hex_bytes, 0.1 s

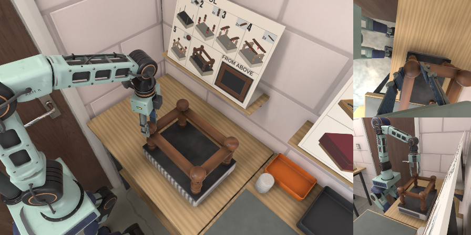R -103 707 517, -2 100 0, 36 1 93, 50. Base. Camera 924, 0 79 62, 100 1 0

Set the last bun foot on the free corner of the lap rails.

8008008007DD809AACB5A800800800
